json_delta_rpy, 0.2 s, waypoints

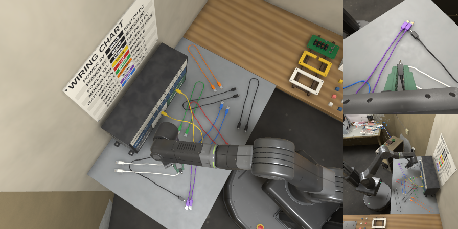R 487 355 831, -49 14 -86, 28 96 0, 12. Base. Camera 436 434 1878, 23 -20 -95, -68 -73 -1

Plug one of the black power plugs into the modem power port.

{"arm": {"position": {"x": 15.8, "y": -9.8, "z": 2.4}, "rotation": {"roll": 0.0, "pitch": 0.1, "yaw": -16.0}, "grip": 0.00}}
